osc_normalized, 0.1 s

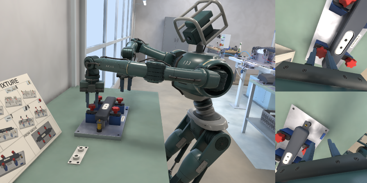R 410 -96 140, 0 0 -100, -85 -52 0, 43. L 603 92 110, 0 0 -100, -100 9 0, 29. Base. Camera 622 1113 482, -22 -94 -28, -98 21 7

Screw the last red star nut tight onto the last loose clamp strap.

[0.000, 0.000, 0.000, 0.000, 0.000, 0.000, 0.21, 0.002, 0.001, -0.002, 0.000, -0.001, -0.353, 1.00, 0.000, 0.000, 0.000]
